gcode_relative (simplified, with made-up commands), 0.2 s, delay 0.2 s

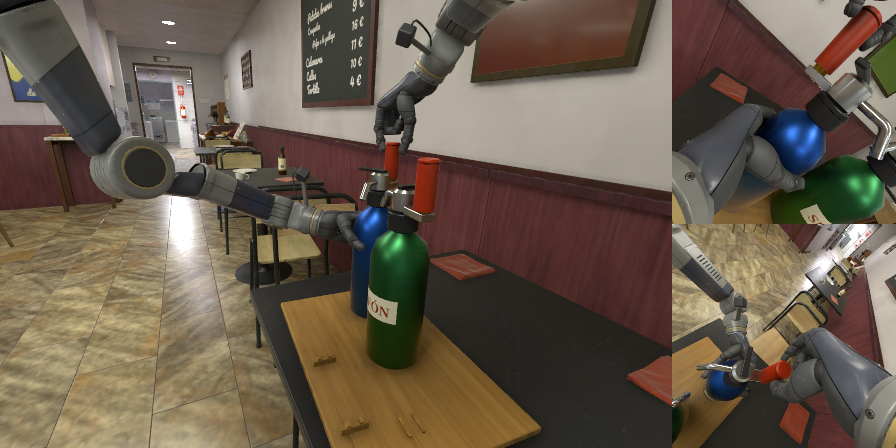R 610 -42 355, -1 0 -100, 20 98 0, 21, tips 15 22 125, 16 72 125, 6 43 74, -10 40 66, -22 40 59. L 560 -56 173, -18 -96 -21, -98 18 0, 86, tips 15 7 123, 21 -95 125, 4 -94 127, -13 -95 123, -28 -94 108. Base. Camera 33 -382 409, 73 61 -32, 65 -76 2

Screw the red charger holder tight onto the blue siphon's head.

T1 G91 G1 X0.1 Y0.4 Z-0.1 A-0.2 B0.1 C12.5 S20.8
T2 G91 G1 X0.0 Y0.0 Z0.0 A0.0 B0.0 C0.0 S71.4
